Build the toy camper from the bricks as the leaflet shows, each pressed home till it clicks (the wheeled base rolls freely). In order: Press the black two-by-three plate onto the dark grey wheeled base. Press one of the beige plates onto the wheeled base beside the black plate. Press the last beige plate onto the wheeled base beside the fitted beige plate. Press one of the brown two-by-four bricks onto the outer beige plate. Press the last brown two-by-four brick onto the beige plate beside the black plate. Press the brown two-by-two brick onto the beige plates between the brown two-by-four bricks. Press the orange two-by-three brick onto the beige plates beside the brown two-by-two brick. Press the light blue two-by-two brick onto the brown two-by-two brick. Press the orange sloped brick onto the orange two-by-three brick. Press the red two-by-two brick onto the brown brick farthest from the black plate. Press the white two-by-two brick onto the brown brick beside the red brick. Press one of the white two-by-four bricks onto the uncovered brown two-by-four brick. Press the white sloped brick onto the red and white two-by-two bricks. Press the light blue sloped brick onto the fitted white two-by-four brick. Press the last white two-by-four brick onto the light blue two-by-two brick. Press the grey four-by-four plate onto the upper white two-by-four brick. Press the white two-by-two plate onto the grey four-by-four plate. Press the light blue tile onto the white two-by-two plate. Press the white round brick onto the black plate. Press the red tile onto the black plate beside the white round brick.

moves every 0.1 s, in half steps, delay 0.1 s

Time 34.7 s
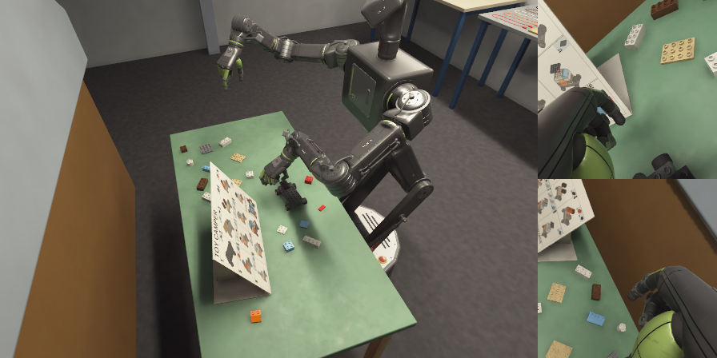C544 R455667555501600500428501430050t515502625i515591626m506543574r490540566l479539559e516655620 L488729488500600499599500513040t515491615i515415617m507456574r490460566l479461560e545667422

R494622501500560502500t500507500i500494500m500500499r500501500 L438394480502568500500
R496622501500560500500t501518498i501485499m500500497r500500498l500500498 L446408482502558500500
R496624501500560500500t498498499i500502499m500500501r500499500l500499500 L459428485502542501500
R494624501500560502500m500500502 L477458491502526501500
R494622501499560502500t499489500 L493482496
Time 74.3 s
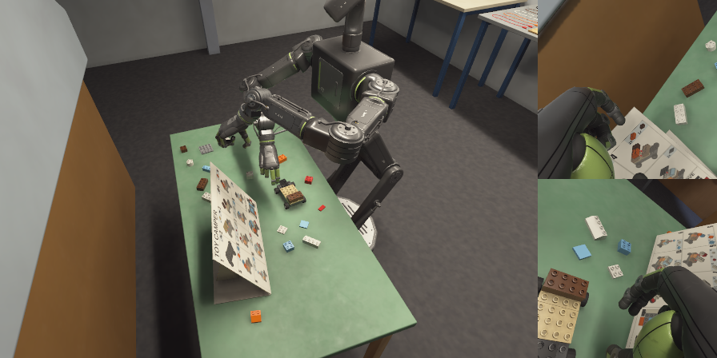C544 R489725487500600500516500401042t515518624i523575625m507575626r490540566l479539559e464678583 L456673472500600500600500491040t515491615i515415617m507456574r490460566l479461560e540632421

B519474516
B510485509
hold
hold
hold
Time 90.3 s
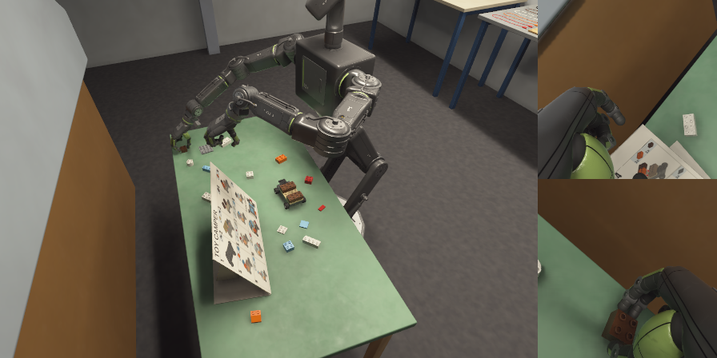C544 R378754576500600500408500460031t515523624i524570625m506569625r490540566l479539559e458671622 L450673473500600500600500495040t515491615i515415617m507456574r490460566l479461560e536632425

Rt500504500i500496500m500495500
Rt499499500i500496500m500501500
Rt500512497i499496499m500494498r500500499l500501499
Rt502526492i499491497m500488495r500500497l500501498
Rt504535487i498486495m499484493l501500497
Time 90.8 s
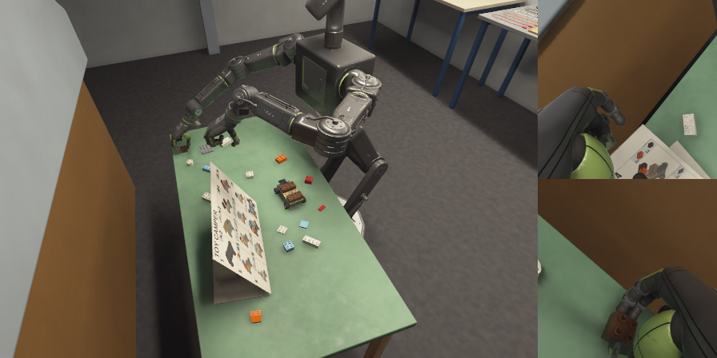C544 R378754576500600500408500460026t515526624i524567625m507567625r490541564l479539558e458671622 L450673473500600500600500495040t515491615i515415617m507456574r490460566l479461560e536632425

R504486499m499484493r500500497l501501497
R505464497500498502500i498484495m499483492r500500497
R512446481500496502500m500483493l500500498
R525442453500492500500r499500497l500500498
R535444434500490498500
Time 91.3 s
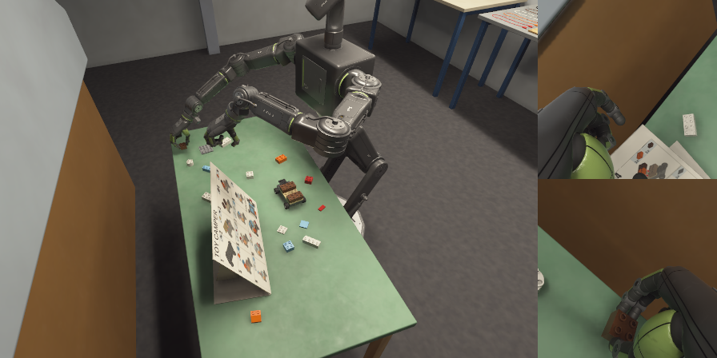C544 R380745571500600500410500457026t515526624i524567625m507567625r490540560l479540554e458667626 L450673473500600500600500494040t515491615i515415617m507456574r490460566l479461560e536632425

R539448425500488500500r500501497l500501498
R535458434500490500500
R527470450500492500500
R517480469500494500500r500501499l500501498
hold
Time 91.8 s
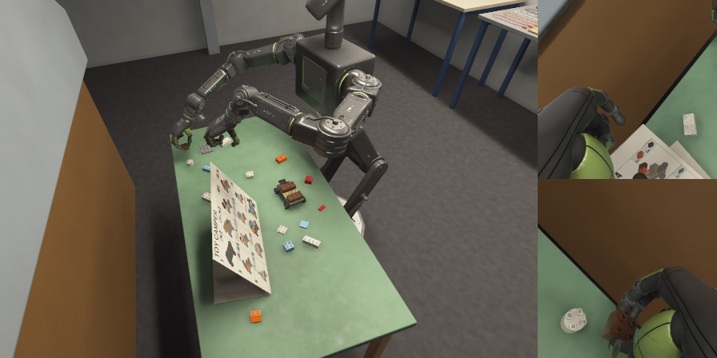C544 R388735556499600500414500449026t515526624i524567625m507567625r490541557l478541552e456665625 L450673473500600500600500495040t515491615i515415617m507456574r490460566l479461560e536632425

hold
Rr499501499
R504498499
B499502499
B497509495
B494518490
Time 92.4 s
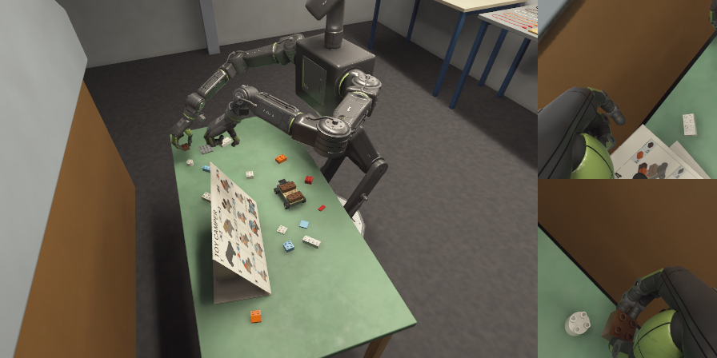C544 R388736556500600500414500449026t515526624i524567625m507567625r490543556l478542551e458665624 L450673473500600500600500494040t515491615i515415617m507456574r490460566l479461560e536632424

B490528484
B487537480
B484545475
B482551472
B481556469
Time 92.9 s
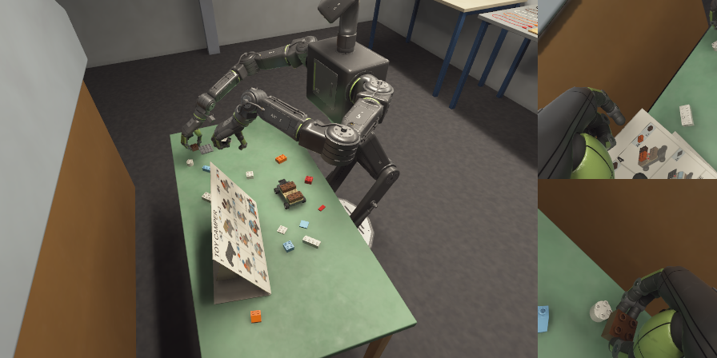C544 R406735553500600500410500457026t515526624i524567625m507567625r490543556l478542551e480665616 L462673466500600500599500486040t515491615i515415617m507456574r490460566l479461560e543632410

B480561466
B479563465
B479564465
Rt505533487 B479563465
B480561466
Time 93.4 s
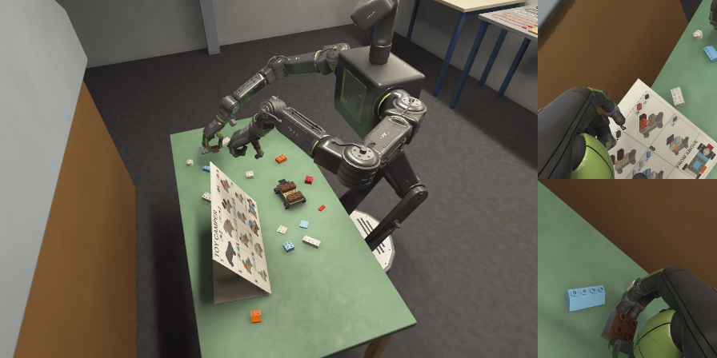C544 R433735547500600500405500469026t516526624i524567625m507567625r490543556l478542551e515665600 L476673453500600500596500473040t515491615i515415617m507456574r490460566l479461560e549632387

B481558468
B482553471
B484546474
B487539478
B489530483
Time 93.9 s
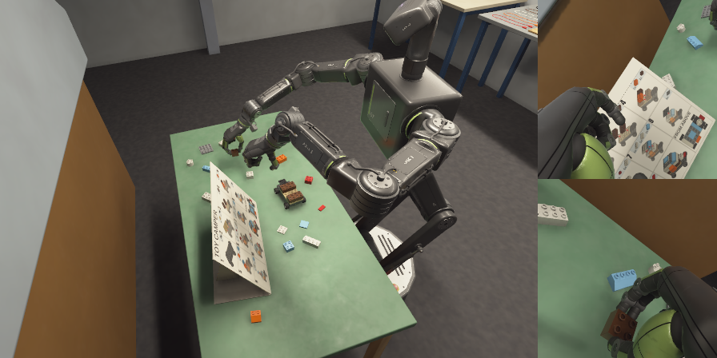C544 R453735539500600500402500479025t517526624i524567625m507567625r490543556l478542551e540665583 L486673442500600500593500463040t515491615i515415617m507456574r490460566l479461560e552632369

B492521488
B496512494
hold
hold
hold
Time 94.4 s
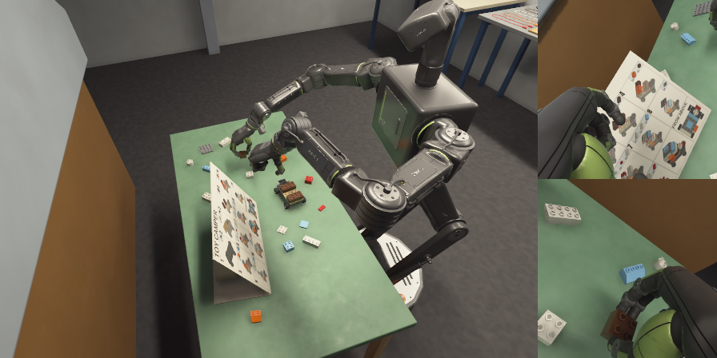C544 R458735537500600500402500482025t517526624i524567625m507567625r490543556l478542551e546665579 L488673439500600500592500461040t515491615i515415617m507456574r490460566l479461560e552632364

hold
R503494497500500500500
hold
hold
R502498500
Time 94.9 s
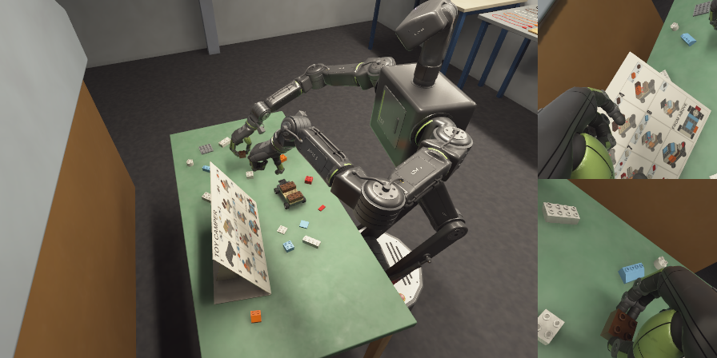C544 R458735537500600500402500482025t517526624i524567625m507567625r490543556l478542551e546665579 L489673439500600500592500461040t515491615i515415617m507456574r490460566l479461560e553632364

Rt502533487m498483493
hold
R512496489
R531492466500496500500
R552488442500492500500
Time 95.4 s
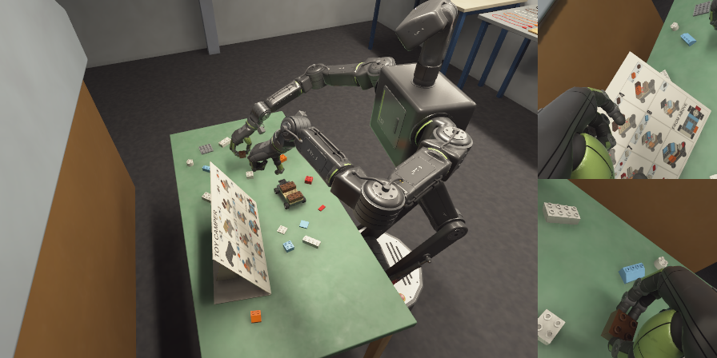C544 R461735534500600500402500480025t516526624i524567625m506566625r490543556l478542551e547665580 L489673439500600500592500461040t515491615i515415617m507456574r490460566l479461560e552632364

R570486423500490500500
R581484410500490500500
R584484405500490500500
R584484405500488500500e493512487
R586486405502488500500e487512482
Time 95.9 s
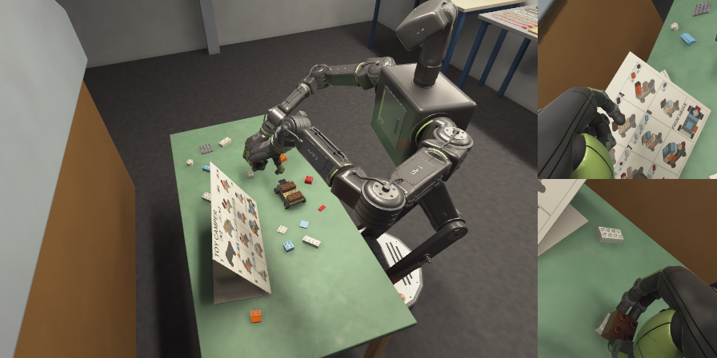C544 R479731514499600500404499472025t516526624i524567625m506566625r490543556l478542551e549668580 L489673439500600500592500461040t515491615i515415617m507456574r490460566l479461560e552632364

R584486405502490500500
R584486405500490498500
R582488408500488498500
R578492413500488500500
R562504431500492500500
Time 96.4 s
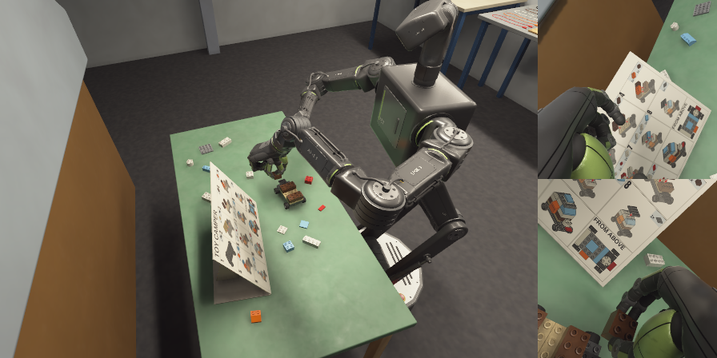C544 R504728486499600500408500461025t516526624i524567625m506566625r490543556l478542551e544675571 L489673439500600500592500461040t515491615i515415617m507456574r490460566l479461560e552632364

R534524463e491520473
R513532486500498498500
R503516497
R502502501
Rt501533487m500484493
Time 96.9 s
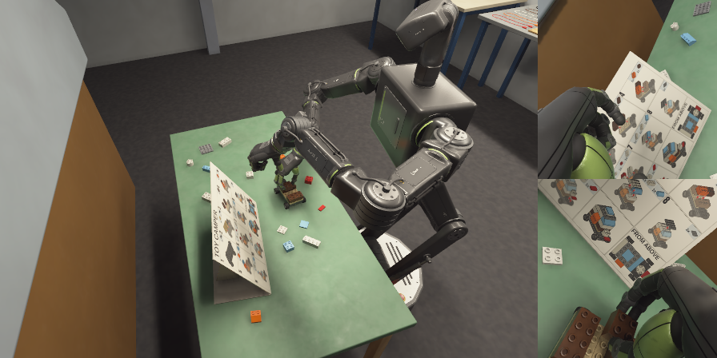C544 R508733481500600500409500460025t516526624i524567625m506566625r490543556l478542551e543679567 L489673439500600500592500461040t515491615i515415617m507456574r490460566l479461560e552632364

hold
hold
hold
R500498502
hold
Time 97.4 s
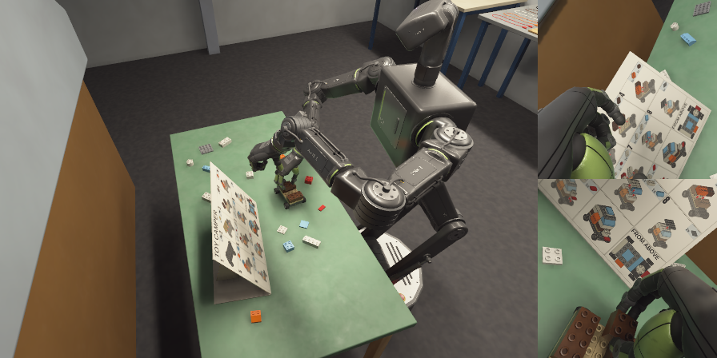C544 R508733481500600500409500460025t515526624i524567625m506567625r490543556l478542551e544679567 L489673439500600500592500461040t515491615i515415617m507456574r490460566l479461560e552632364

hold
hold
R502516500499498502500
R504534499
R504530501
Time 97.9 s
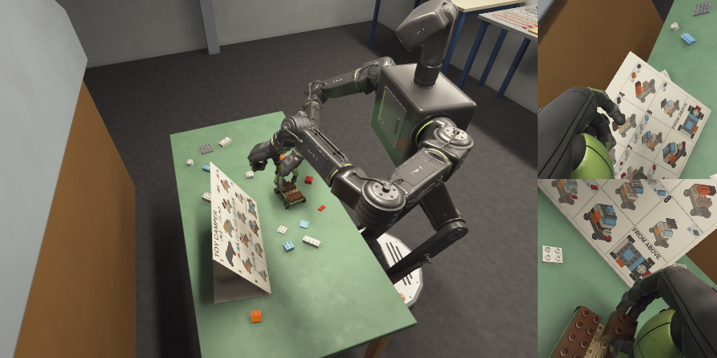C544 R508737481500600499409499459025t515526624i524567625m506567625r490543556l478542551e545680568 L489673439500600500592500461040t515491615i515415617m507456574r490460566l479461560e552632364

R502514500t504532487m499483493
R502508500
R502508500
hold
hold
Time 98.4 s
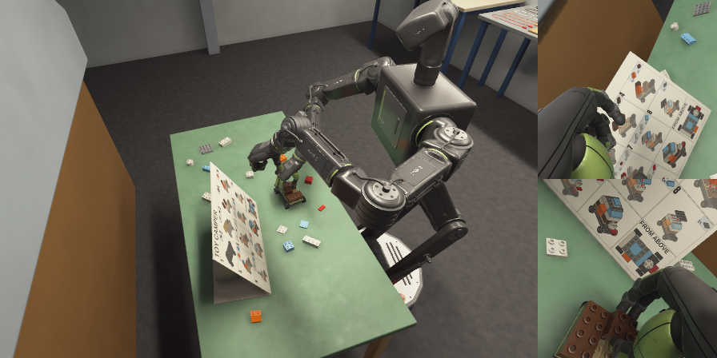C544 R508740481499600499409499459025t516526624i524567625m506567625r490543556l478542551e546682567 L489673439500600500592500461040t515491615i515415617m507456574r490460566l479461560e552632364

hold
R502494501498498499500
R502492501498496499500
R502498501
R502504500
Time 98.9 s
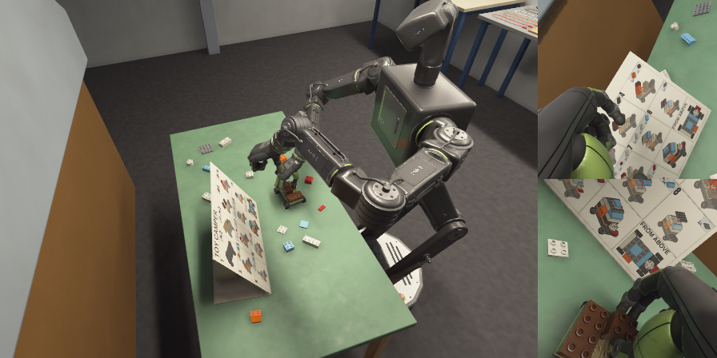C544 R509740481500600498410499457025t516526624i524567625m506567625r490543556l478542551e546681568 L489673439500600500592500461040t515491615i515415617m507456574r490460566l479461560e552632364

R502504500
hold
hold
R502506500
R502512500500498500500
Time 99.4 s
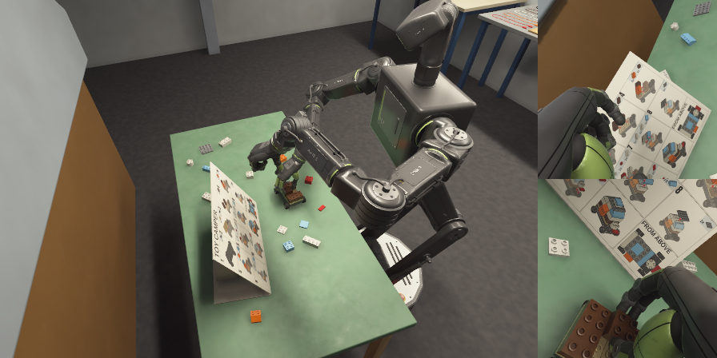C544 R509741481500600498410499457025t516526624i524567625m506567625r490543556l478542551e546682568 L489673439500600500592500461040t515491615i515415617m507456574r490460566l479461560e552632364

R502512500
R502508500
R502506500
hold
R502502501
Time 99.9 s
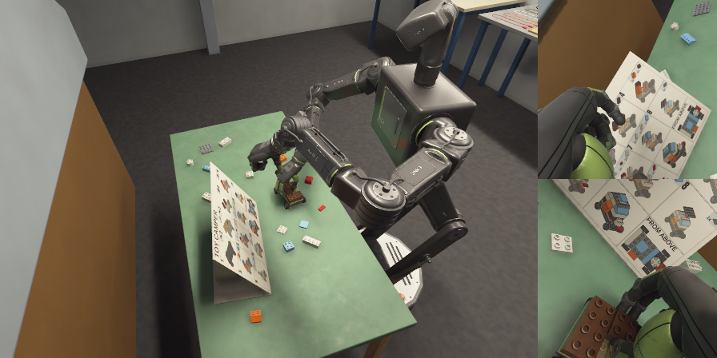C544 R509743481500600498410499457025t516526624i524567625m506567625r490543556l478542551e547682567 L489673439500600500592500461040t515491615i515415617m507456574r490460566l479461560e552632364

hold
hold
hold
R502510501
R502518501
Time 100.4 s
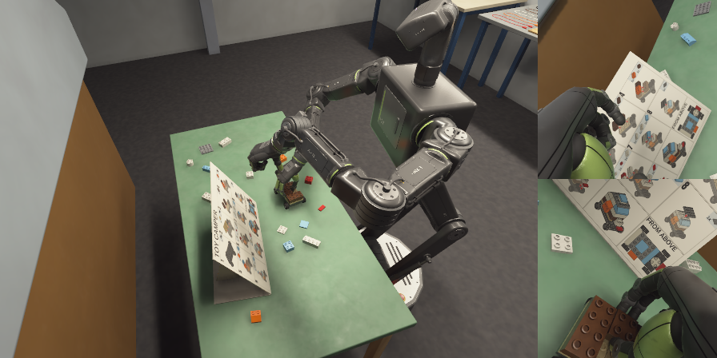C544 R509744481500600498410499456025t516526624i524567625m506566625r490543556l478542551e547683567 L489673439500600500592500461040t515491615i515415617m507456574r490460566l479461560e552632364

R502522501500500500500
R502524501
hold
hold
R501512506
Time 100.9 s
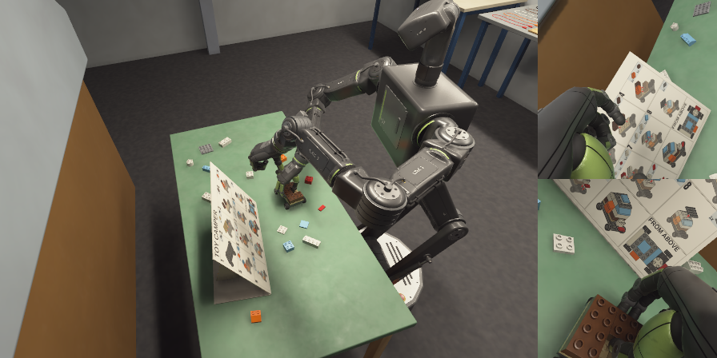C544 R509745480499600497410498456025t516526624i524566624m506566624r490543556l478542551e547684567 L489673439500600500592500461040t515491615i515415617m507456574r490460566l479461560e552632364

R501502506
R503502505
hold
hold
hold
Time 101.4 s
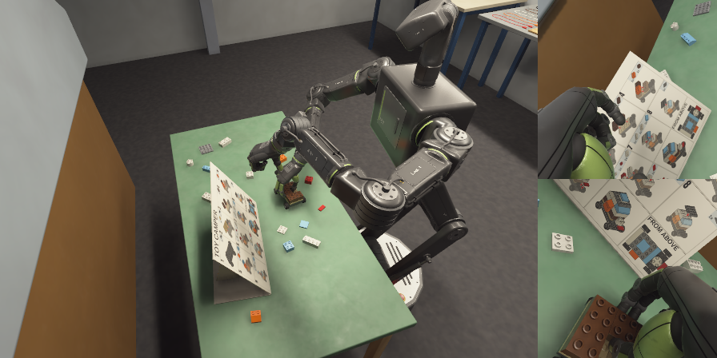C544 R508744481500600498410499456025t516526624i524566625m506566625r490543556l478542551e547683567 L489673439500600500592500461040t515491615i515415617m507456574r490460566l479461560e552632364

R502502501t502526492i498489497m500488496
R502500501t501509498i499496499m500496499
Rt500499500i500501500m500501500
R502500501t500497500i501503500m500503500
R502498501t500495500i500505500m500505500
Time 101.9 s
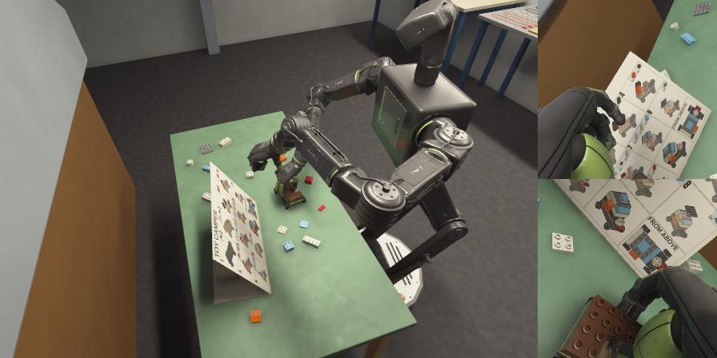C544 R509744481500600498410499456031t516523624i524569625m506569625r490543556l478542551e547683567 L489673439500600500592500461040t515491615i515415617m507456574r490460566l479461560e552632364

R502492501t500493500i500508500m500507500r500500503l500498504
R502468501t500496500i500505500r500499504l500499503e489482505
R502444500i500502500r500498507l501498505
R502440500l501499503
R502446500r500501503
